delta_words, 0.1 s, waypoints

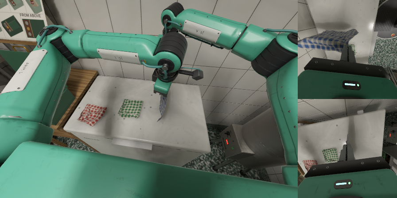R 101 347 564, 4 99 17, 99 -1 -14, 2. L 61 347 312, 4 97 25, -39 25 -89, 2. Base. Head 9 52. Camera 655, 0 79 62, 100 0 0

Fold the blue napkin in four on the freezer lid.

R left 6 up 18 near 4 tipleft 1 open 1 L left 5 up 17 near 5 tipnear 1 open 1 B500499500 E498499
